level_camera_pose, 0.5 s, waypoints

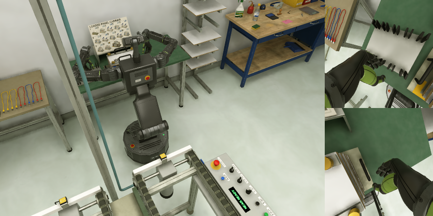R -211 1450 2165, -32 81 -48, 44 58 68, 32, tips 15 24 125, 21 70 126, 4 70 126, -13 71 122, -28 73 109. L -715 1446 1893, 46 89 -3, 88 -46 -5, 31, tips 15 -24 125, 21 -70 125, 4 -70 125, -12 -71 122, -27 -73 110. Base. Camera 2442, -1 73 68, 100 1 0
R447863791468581452544558568032t500500500i500500500m500500500r500500500l500500500 L321861723546589497588454495031t500500500i500500500m500500500r500500500l500500500 B500500500

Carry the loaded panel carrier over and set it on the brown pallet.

R442875797437571469563570533032t499499500i501500500 L334870749562576520572435522032m500499500
